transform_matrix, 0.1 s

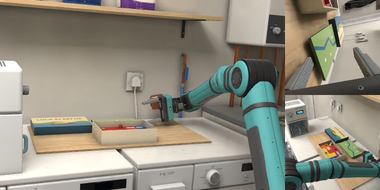R 868 -143 73, 27 94 -21, 6 20 98, 80. Base. Camera -343 864 428, 77 -62 -17, -62 -78 6
matrix: -0.960 0.058 0.274 0.868 0.280 0.203 0.938 -0.143 -0.001 0.978 -0.211 0.073; gripper: 0.080
base: 0.000 0.000 0.000

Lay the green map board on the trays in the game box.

matrix: -0.960 0.058 0.274 0.869 0.280 0.203 0.938 -0.141 -0.001 0.978 -0.211 0.067
